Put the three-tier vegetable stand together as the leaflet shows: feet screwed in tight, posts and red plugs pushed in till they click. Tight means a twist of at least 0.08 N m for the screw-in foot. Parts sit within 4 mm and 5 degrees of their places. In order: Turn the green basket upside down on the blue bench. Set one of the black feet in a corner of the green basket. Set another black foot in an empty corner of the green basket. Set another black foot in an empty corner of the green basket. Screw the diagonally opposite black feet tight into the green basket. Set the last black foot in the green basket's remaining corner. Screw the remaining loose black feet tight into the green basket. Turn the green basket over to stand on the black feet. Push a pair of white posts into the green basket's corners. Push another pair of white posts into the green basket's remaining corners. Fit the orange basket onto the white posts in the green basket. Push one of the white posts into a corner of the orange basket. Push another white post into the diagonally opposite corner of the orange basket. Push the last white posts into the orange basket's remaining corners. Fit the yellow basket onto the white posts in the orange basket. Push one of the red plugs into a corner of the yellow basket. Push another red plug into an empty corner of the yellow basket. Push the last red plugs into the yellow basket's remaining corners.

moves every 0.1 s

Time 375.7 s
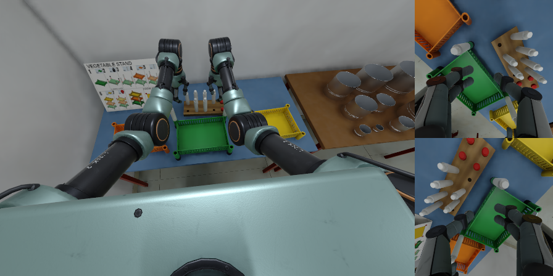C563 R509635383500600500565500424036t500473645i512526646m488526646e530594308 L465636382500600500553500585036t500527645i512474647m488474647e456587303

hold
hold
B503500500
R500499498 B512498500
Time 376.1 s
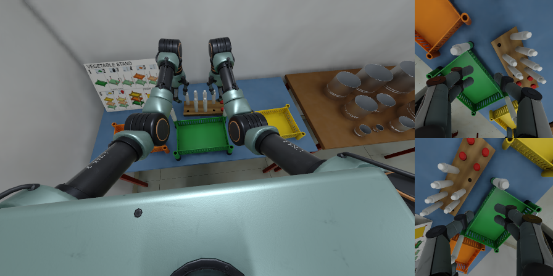C563 R509635384500600501565501424036t500473645i512526646m488526646e530594308 L465635382500600500553500585036t500527645i512474647m488474647e456587303

B524496501
B535495502
B543494502
B549493502
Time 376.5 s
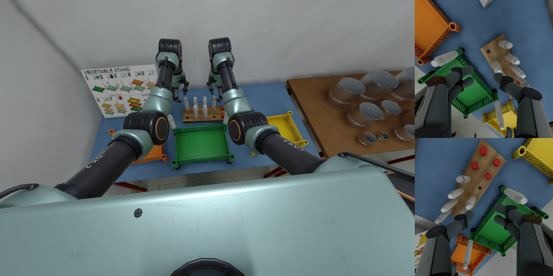C563 R509636384500600500565500424036t500473645i512526646m488526646e530593306 L465636382500600500553500585036t500527645i512474647m488474647e455586301

B550493502
B546494502
B539495501
B529496501
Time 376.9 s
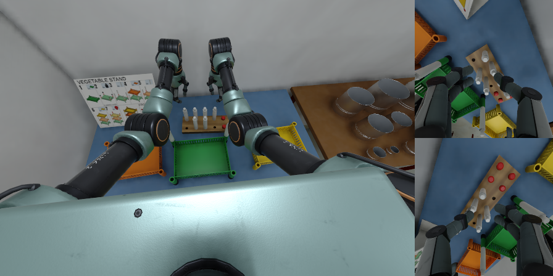C563 R509636382500600500565500424036t500473645i512526646m488526646e530594306 L465636381500600499553501585036t500527645i512474647m488474647e456587301

B517498501
hold
hold
B500500500
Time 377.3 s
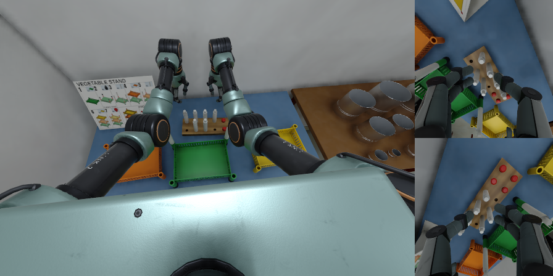C563 R509635383500600500565500424036t500473645i512526646m488526646e530594307 L465635381500600500553500585036t500527645i512474647m488474647e456587302

R500503499e502499504 L500503498e497498504
R501512503e502507504 L499512502e498506503
R501520502e501516502 L499521502e498515502
R500523499e501520501 L500523500e499519501
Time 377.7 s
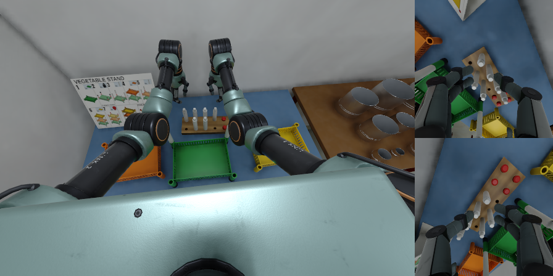C563 R509637383500600500565500424036t500473645i512526646m488526646e530593307 L465637381500600499553501585036t500527645i512474647m488474647e456586302

R500523497e501520501 L500523497e499519501
R500520497e501518502 L500520496e499518501
R500518498e501517502 L500518497e499517502
R500515499e500516503 L500515499e499515503
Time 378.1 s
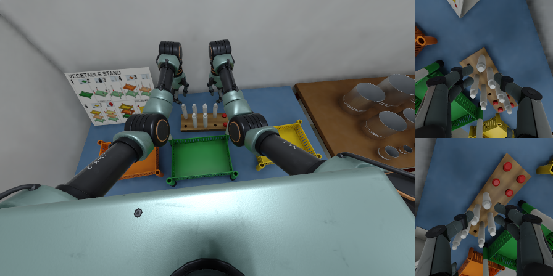C563 R509637383500600500565500424036t500473645i512526646m488526646e530594307 L465637382500600500553500585036t500527645i512474647m488474647e456587303

R500510499e500514503 L500510499e499513503
L500502499
hold
hold
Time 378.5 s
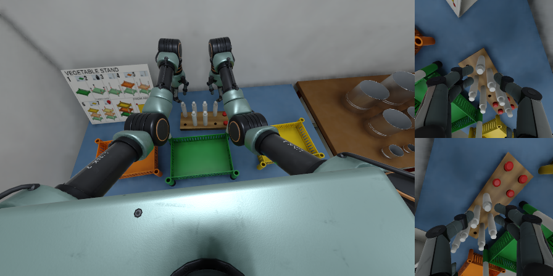C563 R509635383500600500565500424036t500473645i512526646m488526646e530594307 L465635382500600500553500585036t500527645i512474647m488474647e456587303

hold
hold
R501508495
R502517491
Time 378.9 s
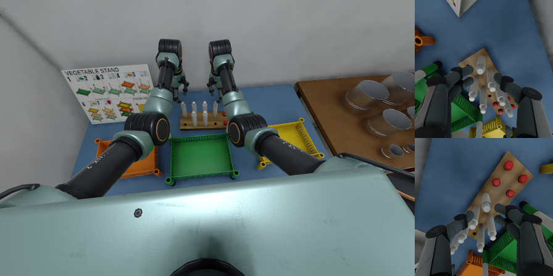C563 R510638382500600500565500424036t500473645i512526646m488526646e530595307 L465636382500600500553500585036t500527645i512474647m488474647e456587303

R502524492
R501527496500501500500t500503500i500496500m500496500
R501525498t500511500i500489500m500488500
R500521499500500500500t500511500i500489500
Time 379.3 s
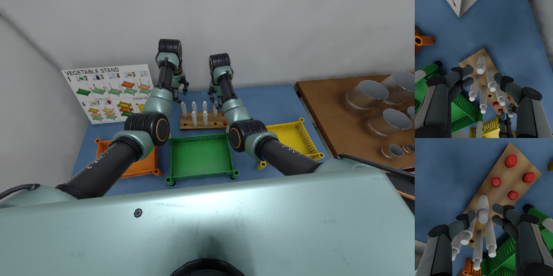C563 R510648381500600500564500423029t500477645i512523646m488522647e531599304 L465636382500600500553500585036t500527645i512474647m488474647e456587303

R500511499t500505500i500496500m500496500
R500503499t500508497i500494498m500494498
Rt500519491i500486494m500486494
Rt500528485i500477490m500478490
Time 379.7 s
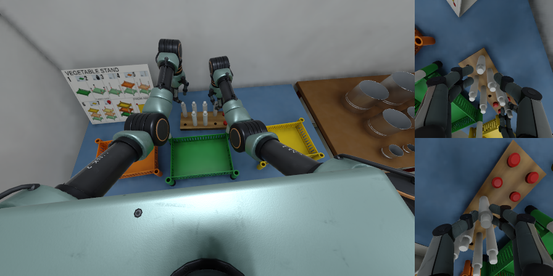C563 R510651381500600500565500424015t500484644i512517646m488516646e531599304 L465636382500600500553500585036t500527645i512474647m488474647e456587303

Rt500528484i500477489m500477489
Ri500476490
R500498498t500527485m500478490 L500499498
R500492498 L501499494
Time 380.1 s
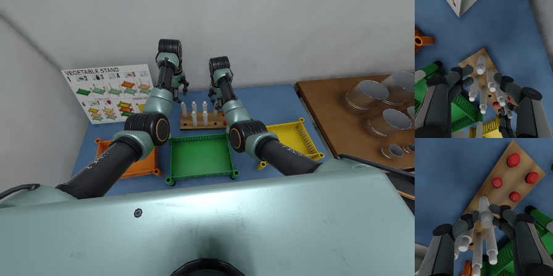C563 R510651381500600500565500424013t500485644i512516646m488515645e531599304 L465636382500600500553500585036t500527645i512474647m488474647e456587303

R500485499i500476489 L502499491
R500480499 L502499492
R499478499 L501499495
R499481499
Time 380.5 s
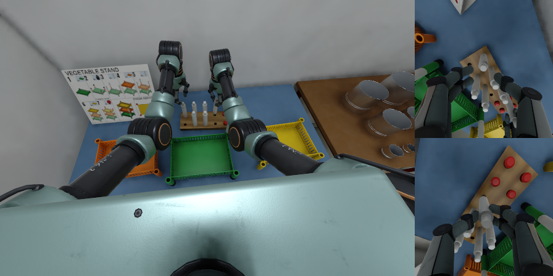C563 R510644381500600500565500424013t500485644i512516646m488515645e530598304 L465636379500600500553500585036t500527645i512474647m488474647e457590301

R500485499
R501491499
hold
L500499498
R500499498
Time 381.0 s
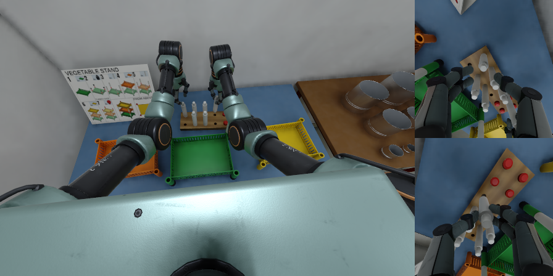C563 R510640381500600500565500424013t500485644i512516646m488515645e530597305 L465636379500600500553500585036t500527645i512474647m488474647e457590301

L500500498
L499506499
L499514500
L499523500
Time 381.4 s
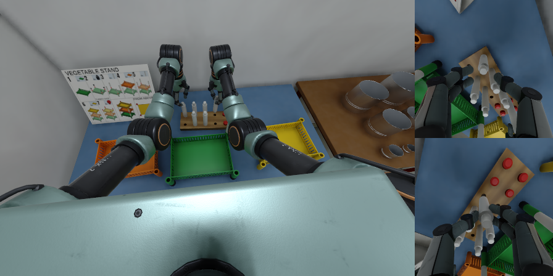C563 R510640381500600500565500424013t500485644i512516646m488515645e530597305 L465640380500600500553500585036t500527645i512474647m488474647e457590301

L500528499t500497501i500505500m500504500
L500526498t500489501i500512500m500512500
L500519498t500489500i500512500m500512500
L500510498t500496499i500504499m500504499
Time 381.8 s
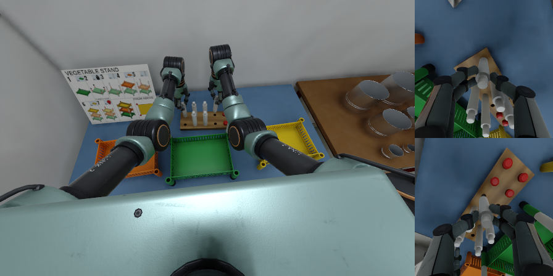C563 R510640381500600500565500424013t500485644i512516646m488515645e530597305 L465651379500600499553501585018t500518646i512483647m488483647e456591300

L500503499t500486494i500511496m500511496
Lt500476488i500519492m500518492
Lt500471484i500523490m500522490
Lt500471484i500524489m500522490
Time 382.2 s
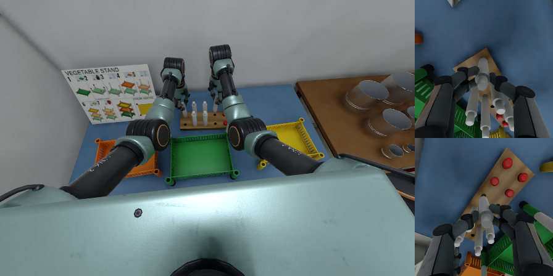C563 R510640381500600500565500424013t500485644i512516646m488515645e530597305 L465651380500600500553500585014t500515644i512484646m488486645e456591300

hold
R500497500 L500497498
R500487506 L500489498
R499476513 L500480499
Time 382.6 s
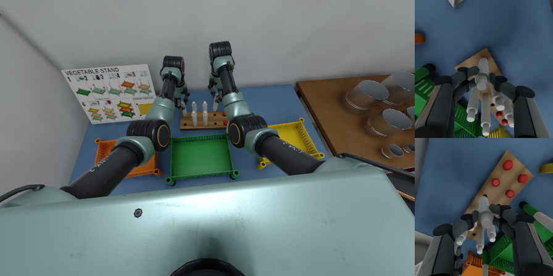C563 R510637383500600500565500424013t500485644i512516646m488515645e530596306 L465649379500600500553500585013t500515644i512484646m488486645e456591300

R498465519 L500472499
R497460523 L500465500
R498465519 L499459501
R499475512 L498455503
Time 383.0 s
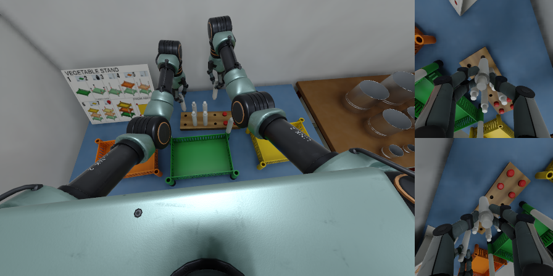C563 R509622392500600500565500424013t500485644i512516646m488515645e531581316 L465633380500600500553500585013t500515644i512484646m488486645e457589301

R499485506 L497453504
R500494501 L497457503
L498467502
L499477501500501500500
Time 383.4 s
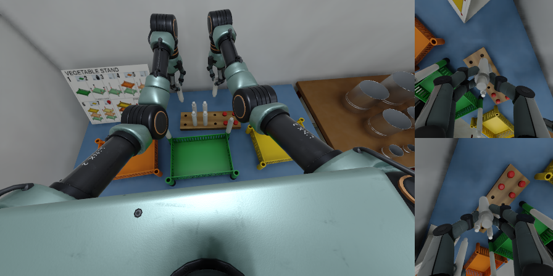C563 R509620393500600500565500424013t500485644i512516646m488515645e531577318 L464618382500600500553500585013t500515644i512484646m488486645e456581305

L499487500
hold
hold
Rt500526486i500475488
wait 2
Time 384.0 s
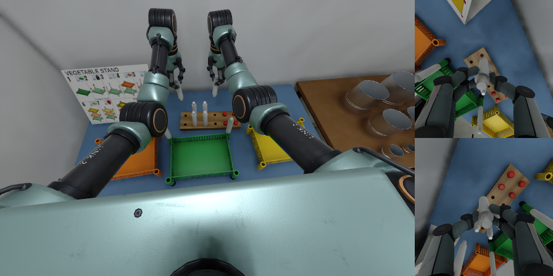C563 R509620393500600500565500424013t500485644i512516646m488515645e531577318 L464615383500600500554500584013t500515644i512484646m488486645e456580306

B498500500
L500499498 B492502499
B483504498
B473506498
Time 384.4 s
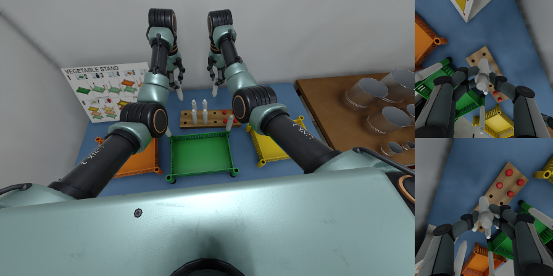C563 R509621392500600500565500424013t500485644i512516646m488515645e531577317 L464616382500600499554501584013t500515644i512484646m488486645e456580306

B465507497
Lt500473485i500525488 B457509496
B449511495
B444513495
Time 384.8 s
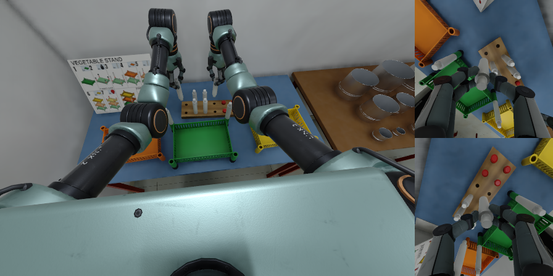C563 R508620393500600500565500424013t500485644i512516646m488515645e531577317 L464615382500600500554500584013t500515644i512484646m488486645e456580305

B441513495
B435514494
B434514494
B433515494
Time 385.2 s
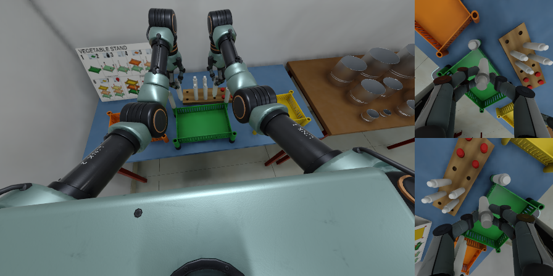C563 R509620393500600500565500424013t500485644i512516646m488515645e531577321 L464615382500600500554500584013t500515644i512484646m488486645e456580310

B433515494
B434515494
B436514494
B441513494
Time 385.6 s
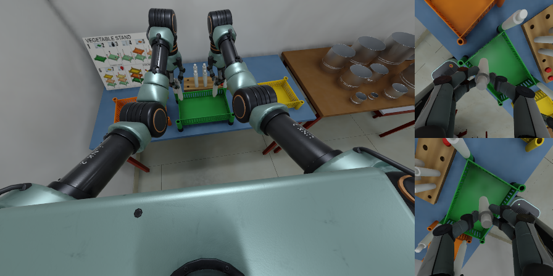C563 R509620393500600500565500424013t500485644i512516646m488515645e531577322 L464615383500600500554500584013t500515644i512484646m488486645e456580310

B447511495
B452510496
B460509496
B469507497
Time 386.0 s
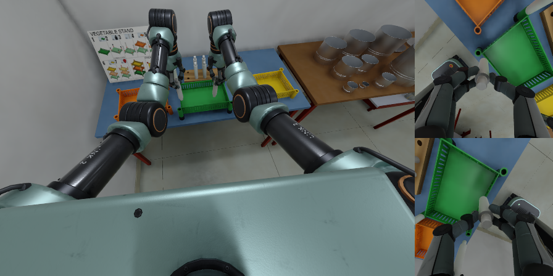C563 R509620394500600500565500424013t500485644i512516646m488515645e531577319 L464615383500600500554500584013t500515644i512484646m488486645e455580308

B476505498
B485503499
hold
hold
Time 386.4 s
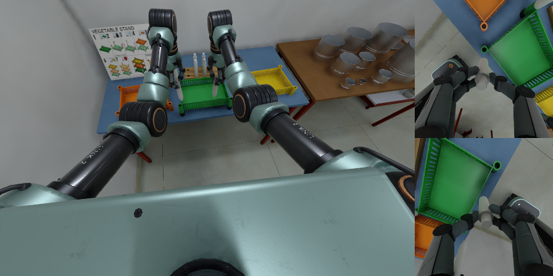C563 R509620394500600500565500424013t500485644i512516646m488515645e531576319 L464615383500600500554500584013t500515644i512484646m488486645e455580307

hold
hold
hold
hold
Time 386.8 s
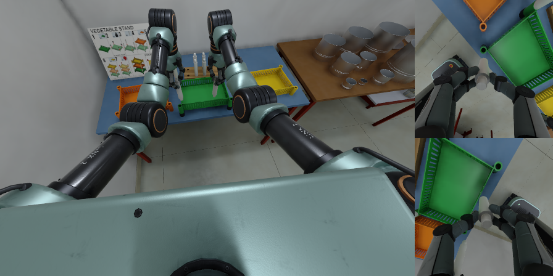C563 R509620393500600500565500424013t500485644i512516646m488515645e531577318 L464615382500600500554500584013t500515644i512484646m488486645e456580306

hold
hold
hold
hold
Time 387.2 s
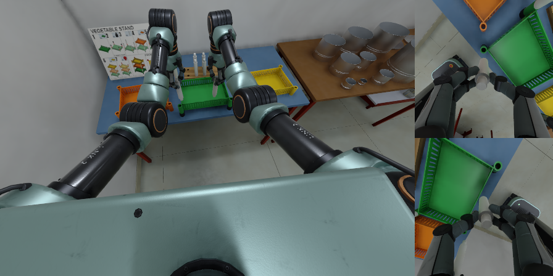C563 R509620393500600500565500424013t500485644i512516646m488515645e531577318 L464615382500600500554500584013t500515644i512484646m488486645e456580306

R513501499500501500500 L499508499
R527503501500503500500 L497518499
R538506503500504500500 L497520499500499500500
R543508504500504500500 L498515500
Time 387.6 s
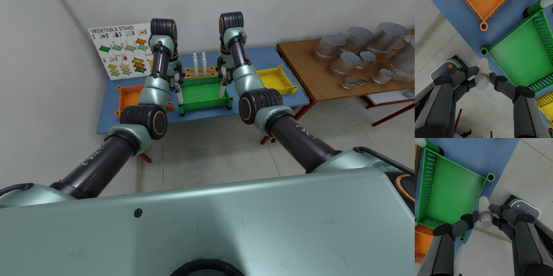C563 R519622395500600500562500421013t500485644i512516646m488515645e537580318 L463621383500600500553500585013t500515644i512484646m488486645e455582306

R537507503500503500500 L499509500
R526503502500503500500 L499504498
R513501500
hold
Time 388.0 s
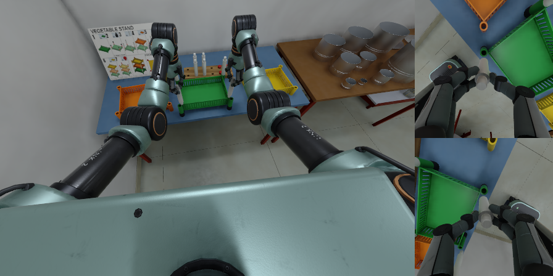C563 R530625396500600500559500419013t500485644i512516646m488515645e543582319 L462624383500600500553500585013t500515644i512484646m488486645e454583305

R501499498i500474487
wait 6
Lt500473486i500526487
hold
R502500501500500499500 L496500501
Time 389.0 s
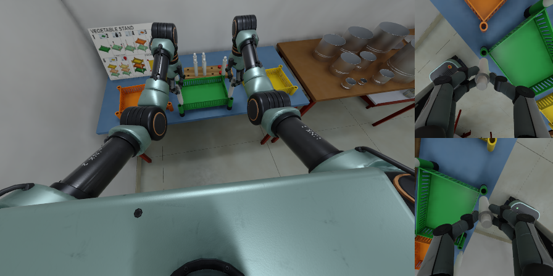C563 R531624396500600500559500419013t500485644i512516646m488515645e543582319 L462624383500600500553500585013t500515644i512484646m488486645e455583305

R507502507498500497500 L490503507499500501500
R509505508498500496500 L488506508498500502500
R505508504499500498500 L493509504
R501510499 L498509499
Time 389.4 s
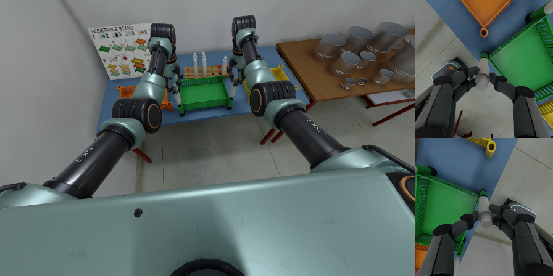C563 R533627399504600497559495419013t500485644i512516646m488515645e544575322 L459627386498600498553503585013t500515644i512484646m488486645e452577308

R501507497 L500508497
R500507496 L500508497
R500508498 L499508497
R500508498 L499508498
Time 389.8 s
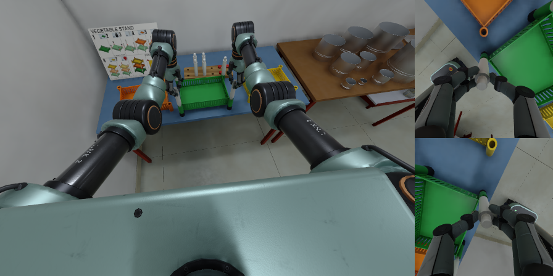C563 R533632399504600497559496419013t500485644i512516646m488515645e544576322 L459631386498600498553503585013t500515644i512484646m488486645e451579308

R500506498 L500507499
R500505498 L500505498
hold
R500499497
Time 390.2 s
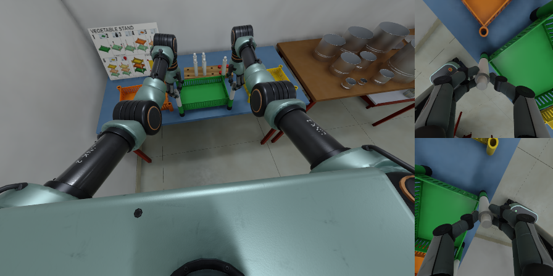C563 R533634399504600497558496419013t500485644i512516646m488515645e544576322 L459634386498600498553503585013t500515644i512484646m488486645e451579307

hold
hold
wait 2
R499498497
hold
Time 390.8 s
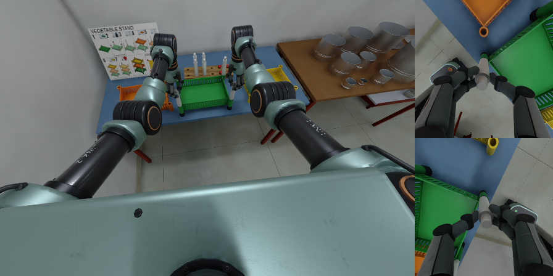C563 R533634399504600497558496419013t500485644i512516645m488515645e544576321 L459634386498600498553503585013t500515644i512484646m488486645e451579307

R500498497
hold
hold
L499504497
Rt500525487m500479491 L499510497
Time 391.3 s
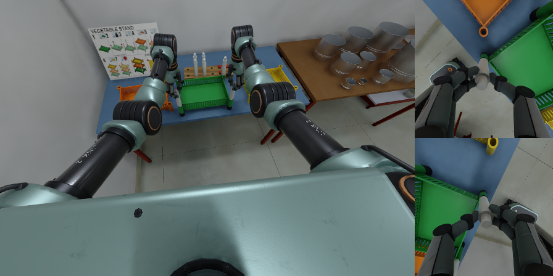C563 R533634399504600497559496419013t500485644i512516645m488515645e544577321 L459634386498600498553503585013t500515644i512484646m488486645e451579307

L499512497
L499515497
Lt500472484i500523490
R499501500 L499513498
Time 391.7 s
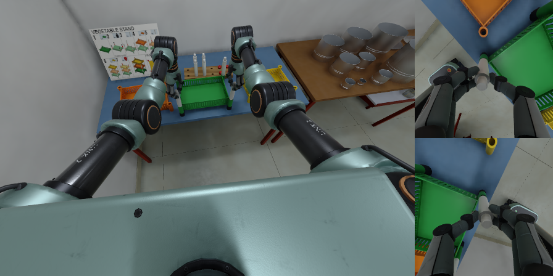C562 R533634400503600498559496419013t500485644i512516645m488515646e544576323 L458636387498600499553502585013t500515644i512484645m488486645e451579309

R499506501 L499506498
R499512500 L499499497
R500512499 L499498497
R500514498
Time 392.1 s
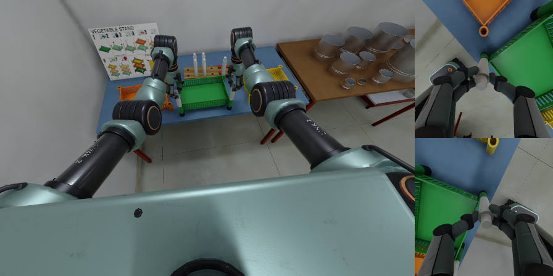C563 R533636400504600498558496419013t500485644i512516645m488515645e544576322 L459635386498600498553503585013t500515644i512484646m488485645e451579308

Rt500527485i500477490m500478490
R500512497
R500505497
R500498497 L499498501
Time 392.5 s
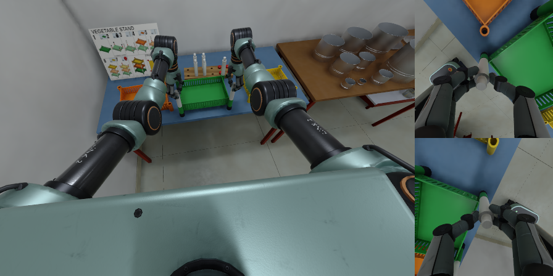C563 R533636400504600498559496419013t500486643i512517645m488515645e544575323 L459635386498600498553503585013t500515644i512484646m488485645e451579308

R500494498 L499495500
R500492497 L499493499
R501492497 L500493497t500476488i500521492m500519492
R501494496 L500495496
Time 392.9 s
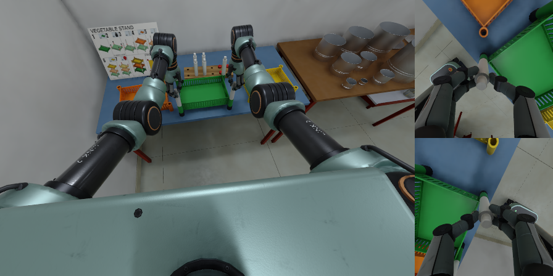C563 R533634399504600497559495419013t500485644i512517645m488515645e544577321 L459634386498600498553503585013t500515644i512484646m488485645e451579307

hold
hold
hold
hold
R500500498 L499500498
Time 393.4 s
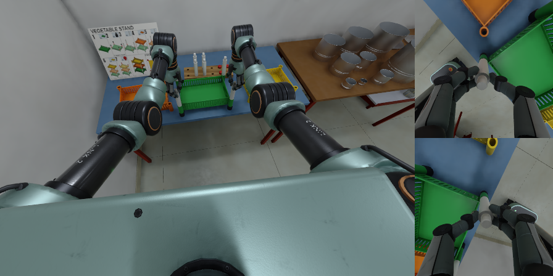C563 R533633399504600497559495419013t500485644i512516645m488515645e544577321 L459633386498600498553503585014t500515644i512484646m488485645e451579307

R500502498 L499502498
R500502498 L499503498
R500502498t500521489i500482493m500483493 L500503498t500481491i500516494m500514495
Rt500507497i500494498m500494498 Lt500493497i500506498m500505498
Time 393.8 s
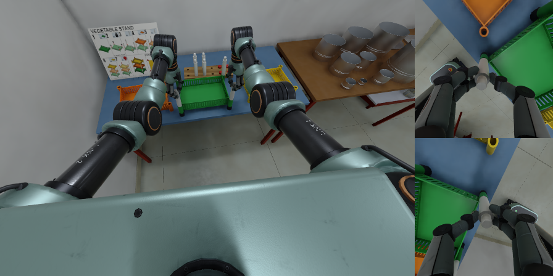C563 R533635399504600497559495419013t500485644i512517645m488515645e544576321 L459635386498600498553503585014t500515644i512484646m488485645e451579307

Rt500499500i500501500m500501500 Lt500501500i500499500m500499500
R500498497t500498500i500502500m500502500 Lt500502500i500498500m500498500
Rt500497500i500503500m500503500 Lt500503500i500497500m500497500
Rt500497500i500504500m500504500 Lt500504500i500496500m500496500
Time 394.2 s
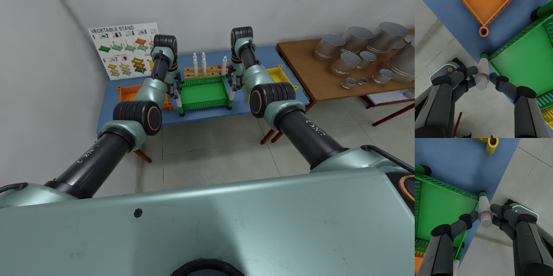C563 R533635399504600497558496419018t500482644i512519646m488517646e544577321 L459635386498600498553503585018t500518644i512482646m488483646e451579307

Rt500492500i500507500m500509500 Lt500508501i500492500m500491500
Rt500493501 Lm500491501
Rt500494501 Lt500505501i500496500m500494501
Ri500501501m500502501
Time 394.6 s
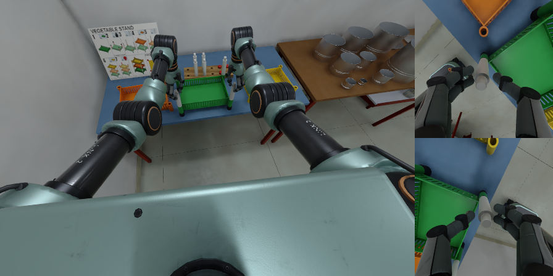C563 R533635399504600497558496419034t500475645i512526646m488525646e544577321 L459635386498600498553503585034t500525645i512474646m488474647e451579307

R500489497 L499493497t500502500
R500476497t500501500 L499485497
R494466496501495500500i500499500m500499500 L500478498
R486462495503489499500t500509498i500493498m500493498 L500474498t500499500i500501500m500502500
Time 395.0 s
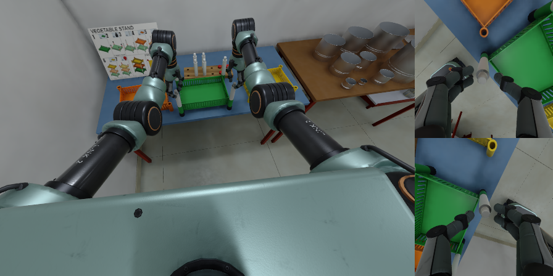C563 R533628399504600498559496420035t500474645i512526647m488526647e543577321 L459631386498600498553503585036t500527645i512474646m488474647e452579307

R477469492505481499500t500502501i500496500m500496500 L500476497t500496499i500503499m500504499
R471483491506473498500t500507498i500493498m500493498 L499482497t500499500i500501500m500501500
R470504491507469498500t500498501i500501501m500500501 L499489498t500495499i500504499m500504499
R475525493507468498500i500501501 Lt500486496i500511497m500511497
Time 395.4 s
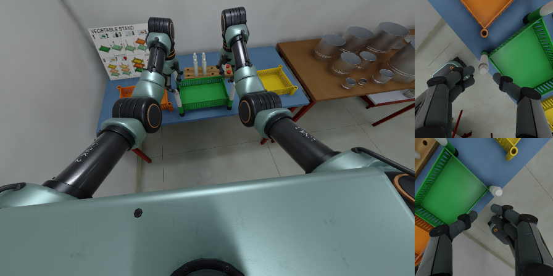C563 R523618397505600507582501443023t500480644i512520646m488520646e536584316 L459622386498600498553502585032t500525645i512476646m488476646e452577308

R479539493507468499500 Lt500501500i500499500m500501500
R481543494508468499500i500501500 Lt500494499i500505500m500505499
R485538494507472499500 Lt500506503i500496502m500496502
R488527495506479499500 L500498498
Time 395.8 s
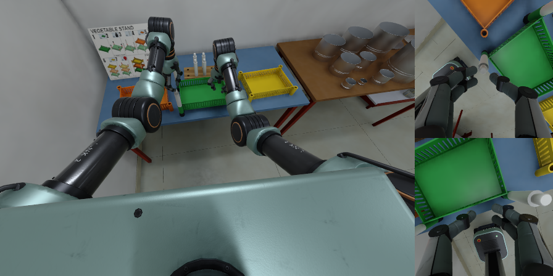C563 R513637394500598520600502492028t500477645i512522647m488522647e532596306 L459622386498600498553503585021t500519644i512481646m488481645e452577308

R493516497504488499500
R497506498501496500500 Lt500502500
hold
hold
